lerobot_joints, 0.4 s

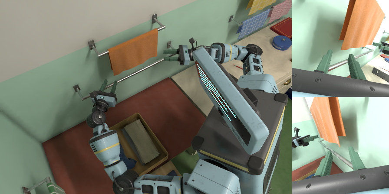R joints 74 74 -43 130 36 -22 51, 531 -234 401, 82 57 0, 57 -82 -1, 41. L joints 89 30 -45 77 -59 43 -51, 665 79 401, 37 -93 0, -93 -37 2, 40. Torso joints 445. Base. Camera 142 491 1220, 33 -45 -83, -83 -56 -3
{"right_j1.pos": 73.5, "right_j2.pos": 74.5, "right_j3.pos": -42.9, "right_j4.pos": 130.2, "right_j5.pos": 36.0, "right_j6.pos": -21.5, "right_j7.pos": 51.2, "right_grip.pos": 37, "left_j1.pos": 89.3, "left_j2.pos": 30.3, "left_j3.pos": -45.3, "left_j4.pos": 76.8, "left_j5.pos": -58.6, "left_j6.pos": 43.0, "left_j7.pos": -51.3, "left_grip.pos": 36, "t1.pos": 444.8, "forward.pos": 0.0, "left.pos": 0.0, "turn_left.pos": 0.0}

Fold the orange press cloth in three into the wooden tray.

{"right_j1.pos": 78.4, "right_j2.pos": 69.3, "right_j3.pos": -46.9, "right_j4.pos": 127.3, "right_j5.pos": 35.4, "right_j6.pos": -24.4, "right_j7.pos": 49.9, "right_grip.pos": 37, "left_j1.pos": 91.0, "left_j2.pos": 27.4, "left_j3.pos": -46.7, "left_j4.pos": 75.0, "left_j5.pos": -60.1, "left_j6.pos": 41.7, "left_j7.pos": -50.9, "left_grip.pos": 36, "t1.pos": 443.7, "forward.pos": 0.0, "left.pos": -0.1, "turn_left.pos": 0.0}
